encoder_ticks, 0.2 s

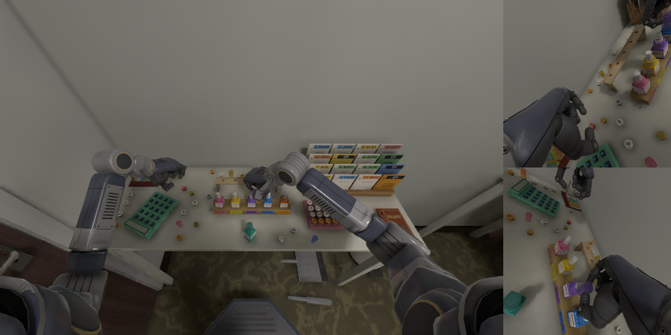R joints 31 48 -74 96 44 -70 6, 488 -14 136, -1 -1 -100, 69 73 -1, 6, tips 18 31 106, 18 61 108, 7 44 65, -9 40 58, -21 41 53. L joints 58 40 -52 93 50 -82 -24, 522 278 153, 0 0 -100, -87 49 0, 14, tips 17 -26 106, 17 -68 108, 7 -43 74, -10 -40 65, -22 -39 59. Torso joints 634. Base. Head 0 48. Camera 113 1 694, 67 0 -74, 0 -100 0
2399,2593,1211,3142,2545,1249,2117,6,18,31,106,18,61,108,7,44,65,-9,40,58,-21,41,53,2702,2503,1457,3104,2614,1117,1777,14,17,-26,106,17,-68,108,7,-43,74,-10,-40,65,-22,-39,59,634,0,0,2048,2048,2594

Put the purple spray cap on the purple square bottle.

2366,2611,1226,3087,2582,1281,2068,0,19,39,103,19,51,102,7,44,63,-10,41,57,-21,41,52,2703,2502,1457,3106,2615,1116,1777,14,17,-26,106,17,-68,108,7,-43,74,-10,-40,66,-21,-40,59,634,0,0,2048,2047,2594
